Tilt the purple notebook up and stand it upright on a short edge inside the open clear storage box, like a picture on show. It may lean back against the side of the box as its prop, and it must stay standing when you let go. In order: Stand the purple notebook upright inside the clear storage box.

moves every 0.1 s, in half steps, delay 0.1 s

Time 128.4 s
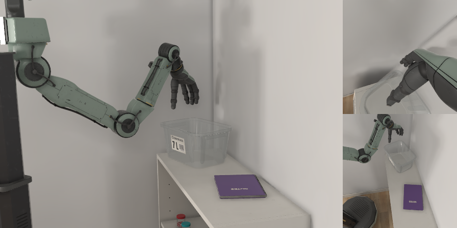C510 R515579734500600500552500585115t519487648i527625649m505626650r484626645e456590682

hold
R505500488500502500500t500503501i500496501m500496500r500496500
R514502469502504498500t500505501i500495501m500493500r500495500
R523502447502508498500i500495500m500495500r500495500
R530504426502512498500t500505500i500496500m500495500r500495500
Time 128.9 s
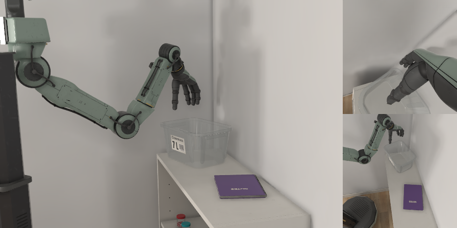C510 R517580729501600501554499584110t520491649i527620650m505621650r484622645e457591680

R537508412504514496500t500502500i500499500m500499500r500495500
R542510406504516496500t500510502i500495501m500497500
R542512404502516498500t500502500i500498500r500499500
R542514404502514498500t500506501i500497500
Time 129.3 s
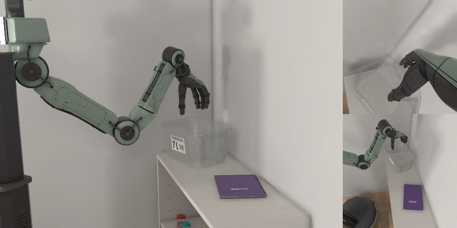C510 R525581710503600504563495577099t520498650i527616651m505617650r484617645e458594669

R542516404502514498500t500513501i500494501m500496500
R542518402500516498500t500498500i500501500m500499500
R542520402500516498500t500494498
R542522404500516498500t500491498
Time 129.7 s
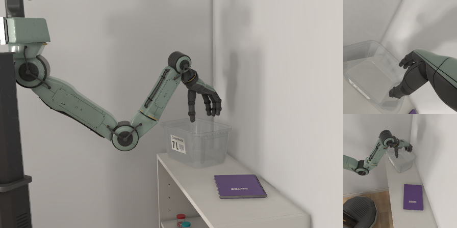C510 R535585688505600505572493569092t520503650i527613651m505615650r484617645e459596656

R542524406500516498500
R542524406498516500500
R542526406498516500500
R542530408500518500500
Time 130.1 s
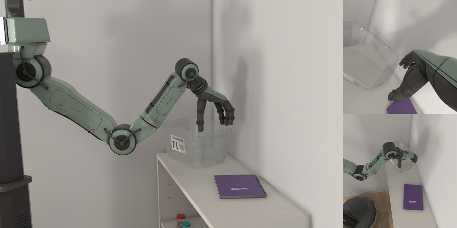C510 R544591667506600504580493560100t519497648i527616650m505615650r484617645e460597645

R542532408500518502500
R542532408498518504500
R542534408498518506500
R541538410500520506500
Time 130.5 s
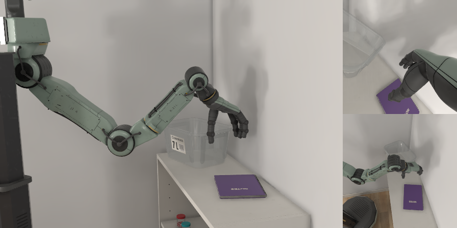C510 R553598646503600503587496549100t519497648i527616650m505615650r484617645e460596635

R541542412500522508500
R541546412499522510500
R539550416501522512500
R537554424501524514500
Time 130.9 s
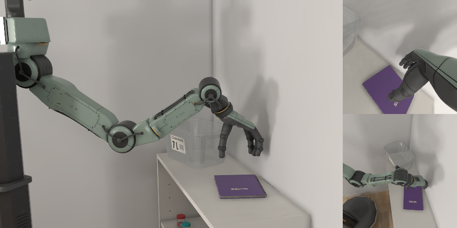C510 R562608626495600504594503534100t519497648i527616650m505615650r484617645e463590627

R532554436501524514500
R525552451501520514500
R518548467499514514500
R511542483499508510500
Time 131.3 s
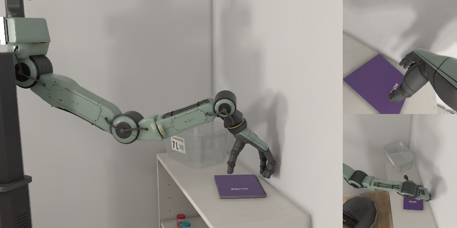C510 R568620613484598508597515519100t519497648i527616650m505615650r484617645e467581621

R506532492500502506500
R502514498500500502500
hold
R500498502
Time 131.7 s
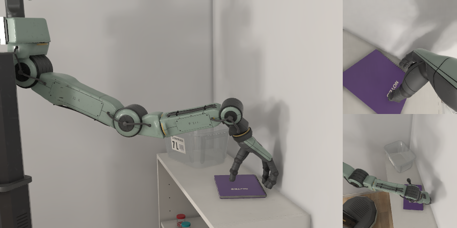C510 R569626611479597509597519517100t519497648i527616650m505615650r484617645e470574619

hold
R502502502
R504506500
R504508498
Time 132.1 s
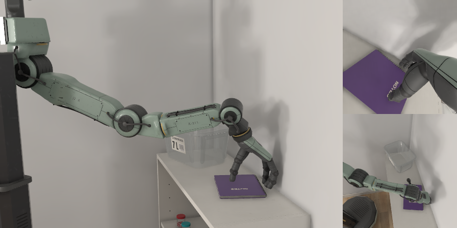C510 R569626611480598508597519517100t519497648i527616650m505615650r484617645e470575620

R504508498
R504508498
R504508498
R506510498
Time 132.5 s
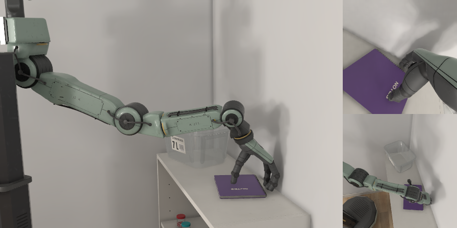C510 R570628610479598509597519517099t519497648i527616650m505615650r484617645e471573619

R506510498
R504512500m500503499
R502502500
hold
